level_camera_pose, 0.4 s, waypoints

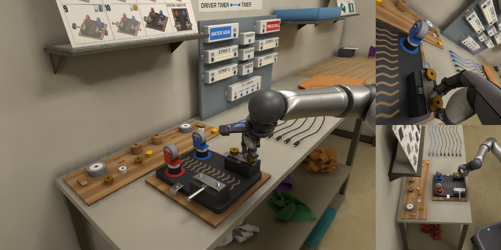R 142 352 574, 0 100 0, 7 0 100, 10, tips -5 27 100, 19 44 103, 4 56 105, -8 36 47. Base. Camera 426, -2 40 92, 100 5 0
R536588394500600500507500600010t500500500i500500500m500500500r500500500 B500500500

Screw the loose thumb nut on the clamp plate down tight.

R537588394501600500509500600024t506491501i501512501m501508500r500499501
